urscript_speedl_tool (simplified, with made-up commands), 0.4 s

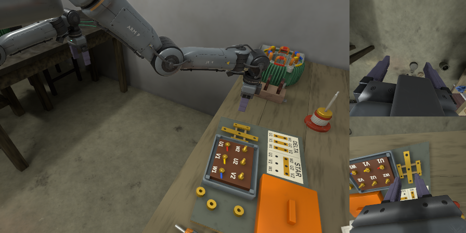R 319 551 712, 0 100 0, 35 0 94, 38. L -467 523 1024, 0 100 0, 78 0 -62, 94. Base. Camera 1665, 3 66 75, 100 -4 0

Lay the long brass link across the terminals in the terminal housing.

right: speedl(in_tool([-0.033, -0.010, 0.006, 0.00, 0.02, 0.09]), a=5)
right: rq_move(153)
left: speedl(in_tool([0.000, 0.000, 0.000, 0.00, 0.00, 0.00]), a=5)
left: rq_move(0)
set_base([0.000, 0.000, 0.000])
